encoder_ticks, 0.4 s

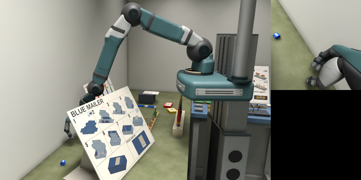R joints -8 58 101 -9 1, 616 96 876, -10 0 -99, 99 12 -10, 28, tips 15 25 125, 24 68 126, 6 68 125. Torso joints 778. Base. Camera 328 1060 1339, 2 -97 -25, -100 -2 0
1955,2706,3193,1940,2064,28,15,25,125,24,68,126,6,68,125,778,0,0,2048

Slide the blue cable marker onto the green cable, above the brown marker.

1889,2735,3098,2055,2188,28,15,25,125,24,68,126,6,68,125,778,0,0,2048
